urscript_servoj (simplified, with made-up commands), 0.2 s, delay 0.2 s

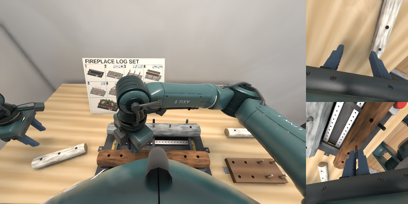R joints 75 4 -79 115 -96 98 -28, 256 73 165, -11 10 -99, -69 -72 0, 6. L joints 77 98 -90 114 -94 77 -56, 316 474 101, 1 0 -100, -95 -30 -1, 58. Torso joints 398. Base. Head 2 46. Camera 110 3 527, 69 2 -72, 3 -100 0
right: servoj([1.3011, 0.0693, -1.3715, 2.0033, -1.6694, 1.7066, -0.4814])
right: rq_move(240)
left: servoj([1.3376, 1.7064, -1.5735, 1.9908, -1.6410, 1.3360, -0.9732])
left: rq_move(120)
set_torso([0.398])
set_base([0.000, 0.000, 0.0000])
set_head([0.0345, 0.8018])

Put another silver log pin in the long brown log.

right: servoj([1.3152, -0.0726, -1.3933, 1.8544, -1.6939, 1.6807, -0.4871])
right: rq_move(254)
left: servoj([1.3376, 1.7068, -1.5735, 1.9908, -1.6401, 1.3354, -0.9737])
set_base([0.000, 0.000, 0.0001])
